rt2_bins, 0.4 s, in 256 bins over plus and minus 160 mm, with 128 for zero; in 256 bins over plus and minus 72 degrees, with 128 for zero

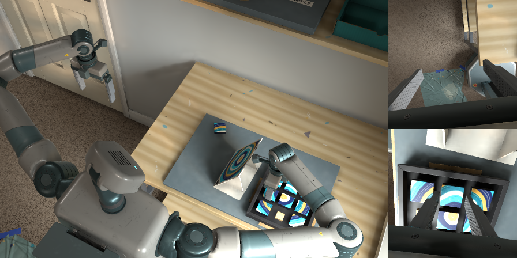R 517 -340 66, 0 0 -100, 100 0 0, 54. L 480 395 301, 0 0 -100, 0 -100 0, 128. Base. Camera -303 -448 1578, 51 28 -82, 46 -89 -1

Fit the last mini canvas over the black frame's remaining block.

0 181 129 146 128 128 116 119 128 128 128 128 128 128 0 128 128 128
